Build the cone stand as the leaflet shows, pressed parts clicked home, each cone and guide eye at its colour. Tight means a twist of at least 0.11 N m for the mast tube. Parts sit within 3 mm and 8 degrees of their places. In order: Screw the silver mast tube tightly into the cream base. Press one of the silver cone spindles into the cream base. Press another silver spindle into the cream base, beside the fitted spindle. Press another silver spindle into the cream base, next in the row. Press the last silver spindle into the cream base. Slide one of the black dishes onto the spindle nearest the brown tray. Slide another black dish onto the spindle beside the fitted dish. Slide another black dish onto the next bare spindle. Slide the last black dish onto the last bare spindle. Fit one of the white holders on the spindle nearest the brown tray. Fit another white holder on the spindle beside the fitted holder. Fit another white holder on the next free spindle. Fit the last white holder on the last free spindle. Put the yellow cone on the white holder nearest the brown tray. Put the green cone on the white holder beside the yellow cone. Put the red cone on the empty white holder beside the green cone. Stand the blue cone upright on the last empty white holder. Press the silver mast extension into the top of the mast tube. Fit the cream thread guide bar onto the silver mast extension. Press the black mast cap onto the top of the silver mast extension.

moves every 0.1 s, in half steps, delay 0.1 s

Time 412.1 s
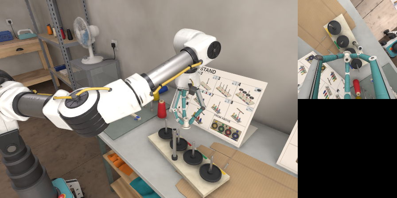C530 R533611396499600500413499549018t500483699i512507699m487508699e459563351

R564504389
R559508400
R548516419
R531528444
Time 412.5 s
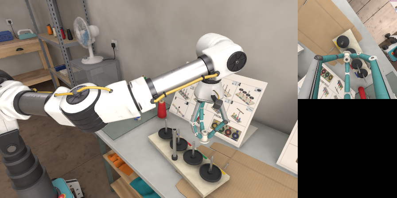C530 R545612377499600500413499549018t500483699i512507699m487507699e460561354

R516534466
R505532485
R498524495
R496516500
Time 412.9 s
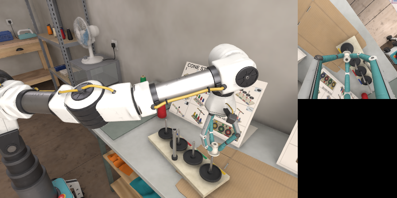C530 R550618369499600500413500549018t500483699i512507699m487507699e462561356

R495508502
R495502502
hold
hold
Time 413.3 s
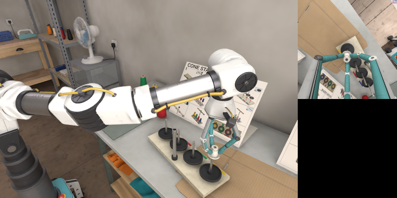C530 R550620369500600499413500549018t500483699i512507699m487507699e461563355

hold
R492500503497502496500
R489504504495502496500i484488493m515489494
R489510504
R492512503
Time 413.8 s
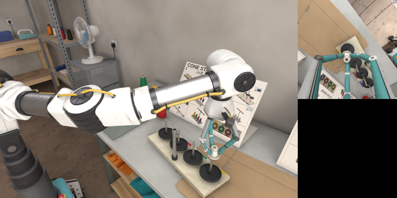C530 R549621369502600498413503549018t500483699i512507699m486507699e460564353

R495512502
R495512502
hold
hold
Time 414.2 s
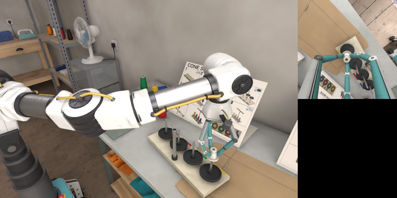C530 R549624369502600497413503549018t500483699i512507699m486507699e460565352

hold
hold
R496510500
R496526500
R496546500
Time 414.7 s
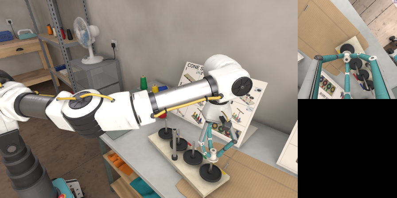C530 R549624369502600497413503549018t500483699i512507699m486507699e460565352

R496558500
R496558500t500515495i485487493
R496552500
R496538500
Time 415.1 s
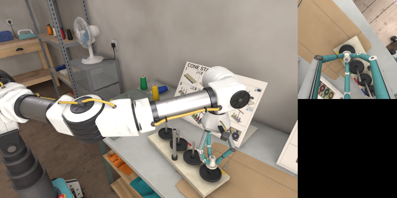C530 R549634369502600497413503550018t500483699i512507699m486507699e460569351

R496526500
R496514500
hold
hold
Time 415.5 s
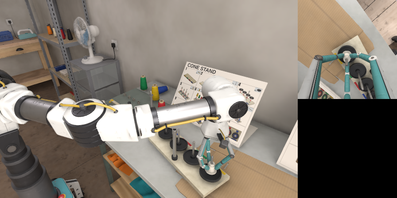C530 R549640369502600497413503549018t500483699i512507699m486507699e460571350

hold
Rt500508498i492493497m508495498
Rt500501500i500500501m500500501
Rt500499500i501500500m499500500
Rt500498500i501501500m499501500
Ri502501499m498501499
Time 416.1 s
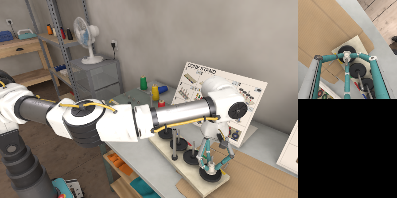C530 R549640369502600497413503550021t500481699i514507700m485508700e460571350

Rt500498500i502501500m498501500
Rt500493500i508504500m493504500
Rt500494500i507504500
Rt500497500i506504500m495503500
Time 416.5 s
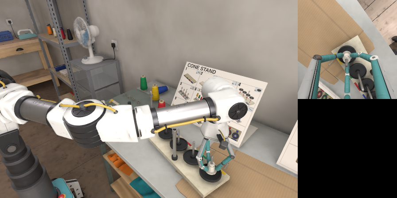C530 R549640369502600497413503549033t500475699i519510699m480511699e459571350

hold
R496486500
R496470500
R496442500
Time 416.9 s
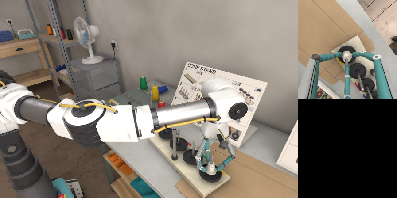C530 R549639369502600497413503549039t500474699i523513699m477513699e460571350

R496414500
R490394506e508456520
R481388516
R467398533
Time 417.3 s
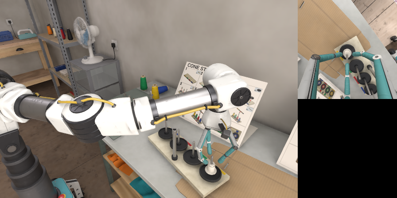C530 R549626370502600498413503550039t500474699i523513699m477513699e460564351

R447416555
R427436574
R414448587
R407460597501500503500
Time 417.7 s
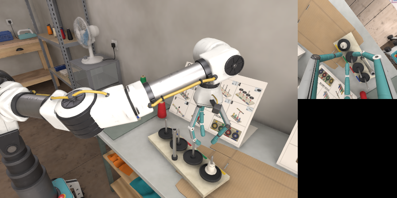C530 R542613377502600497413503550039t500474699i523513699m477513699e458562348

R403470600
R401484604
R401496604
R400510603503500504500
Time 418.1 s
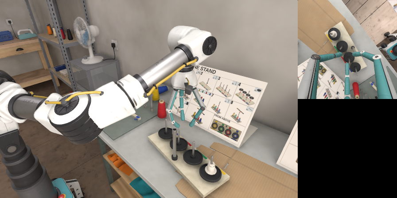C530 R526608394502600497413504550039t500474699i523513699m477513699e456563345

R402518602e502506501
R402526602
R403528600
R402532602
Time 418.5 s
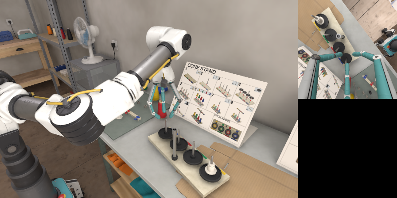C530 R510610411502600498413503550039t500474699i523513699m477513699e457564345

R403534600
R405534601504500502500
R405534601
R406534599e520502550
